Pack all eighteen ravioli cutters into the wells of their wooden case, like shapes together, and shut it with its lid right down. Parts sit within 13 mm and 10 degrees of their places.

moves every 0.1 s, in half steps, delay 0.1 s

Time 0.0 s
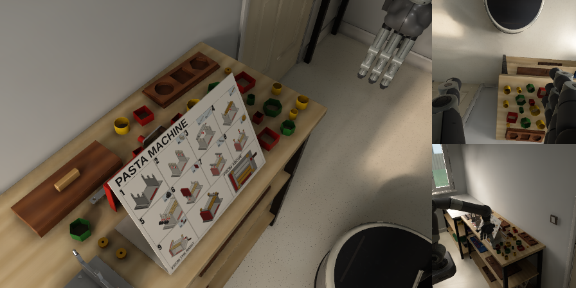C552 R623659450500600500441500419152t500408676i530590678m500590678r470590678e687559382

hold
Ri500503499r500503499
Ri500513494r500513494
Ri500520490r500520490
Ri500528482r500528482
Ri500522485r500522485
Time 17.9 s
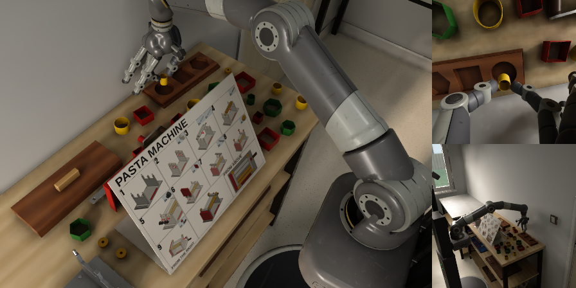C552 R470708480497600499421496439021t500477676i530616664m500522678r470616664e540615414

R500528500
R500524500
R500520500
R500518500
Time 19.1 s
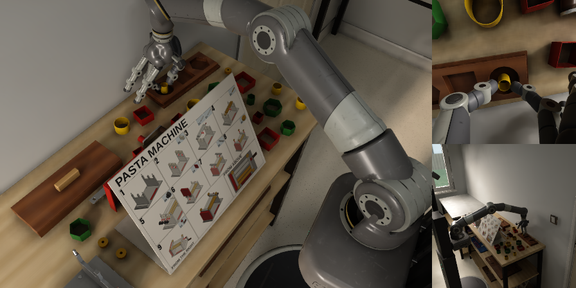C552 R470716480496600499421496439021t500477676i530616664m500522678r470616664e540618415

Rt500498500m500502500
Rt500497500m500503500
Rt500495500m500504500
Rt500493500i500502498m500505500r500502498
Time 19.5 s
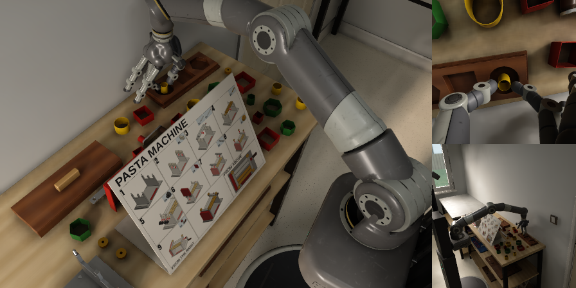C552 R470716480496600499421496439024t500476676i530616664m500523678r470616664e540618415

Ri500505496m500504500r500505496
Ri500507494m500503500r500507494
Ri500506495r500506495
Ri500504496r500505496
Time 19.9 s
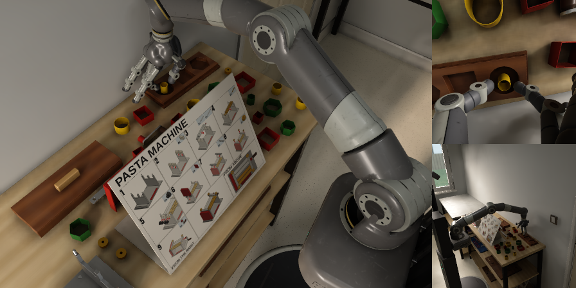C552 R470716480496600499421496439036t500469676i530621660m500528678r470621660e540618415

R500492500i500503498
R500478500
R503462498
R510452496500504500500
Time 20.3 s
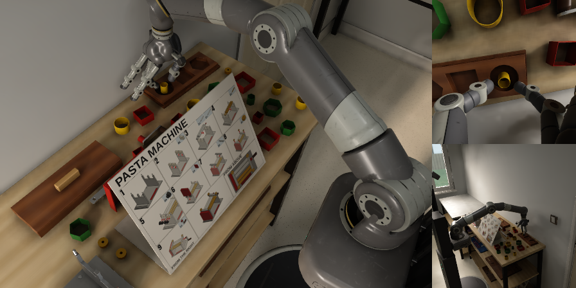C552 R470713480496600499421496439036t500469676i530625657m500529678r470625657e540617414

R525456494500510500500
R540470489499518498500
R554482485499526498500
R565490483498530501500
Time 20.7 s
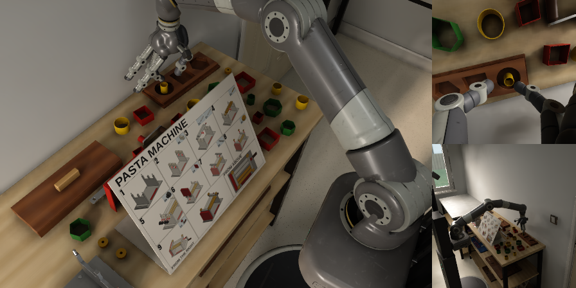C552 R476705478497600499415497447036t500469676i530625657m500529678r470625657e544608412

R573496481498532501500
R573498481499534498500
R570498480499536498500
R567500479497536499500
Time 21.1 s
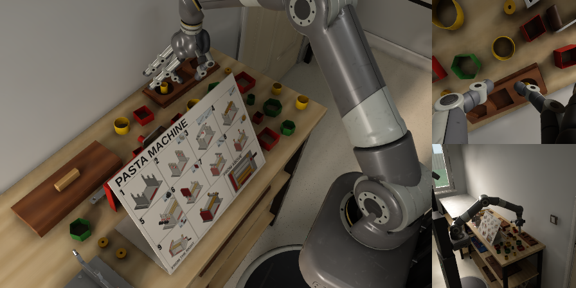C552 R492704474496600500404496471036t500469676i530625657m500529678r470625657e553595407

R571500482497534499500
R569500483497534499500
R566500480499534498500
R568500481499534498500
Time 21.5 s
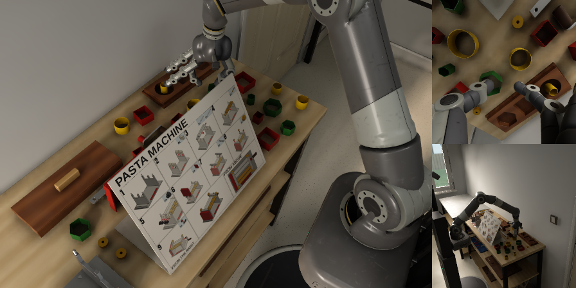C552 R507704470496600500400496498036t500469676i530625657m500529678r470625657e560586402

R568500481497534499500
R568500481497534499500
R564502479498534501500
R563502477498534501500
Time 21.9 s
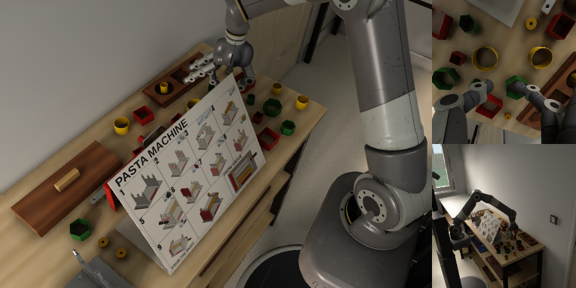C552 R522704465496600500403496525036t500469676i530625657m500529678r470625657e566579396

R562502475497534499500
R560502475499534498500
R556504472499534498500
R551506468499534498500
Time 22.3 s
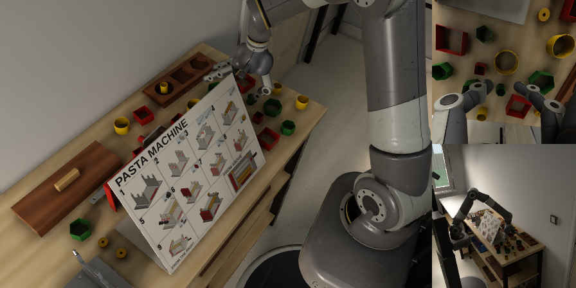C552 R536705460495600501413496550036t500469676i530625657m500529678r470625657e571574391

R544510468501530497500
R533518470502526499500
R521524477502518499500
R513530487501510497500
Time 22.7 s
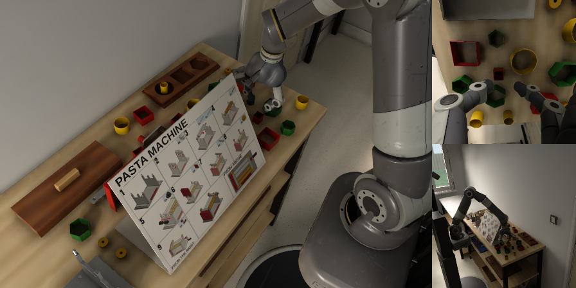C552 R545708453496600503427495568036t500469676i530625657m500529678r470625657e574570385

R506526494
R501512497
R500502500500500500500
hold
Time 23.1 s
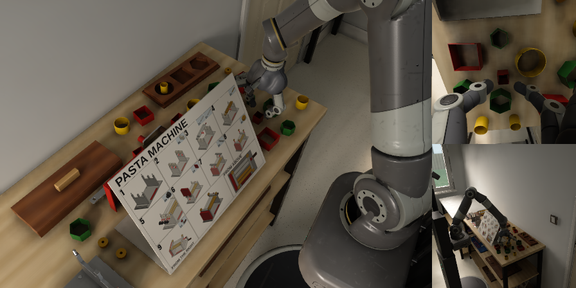C552 R546712452497600503429496570036t500469676i530625657m500529678r470625657e573571387

hold
R499508498500502500500
R499516498
R499522498
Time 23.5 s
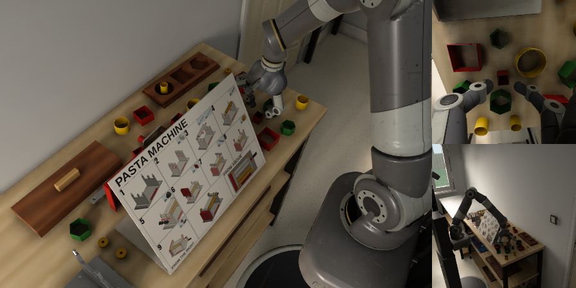C552 R546713452497600503429496571036t500469676i530625657m500529678r470625657e572572387

R500524500
R500520500
R500514500
R500508500
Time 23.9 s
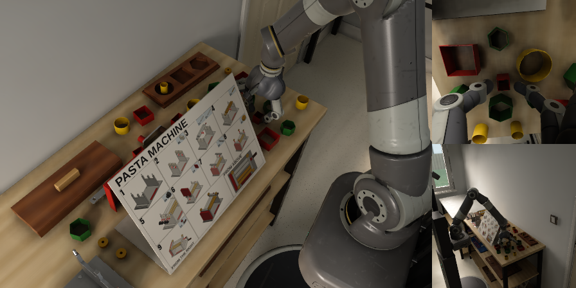C552 R546718452497600502429496571036t500469676i530625657m500529678r470625657e571574390

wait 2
Rt500504500m500496500
Rt500508500m500493500
Rt500502499i500499501m500497499r500498501
Rt500503500i500500499m500497500r500500499
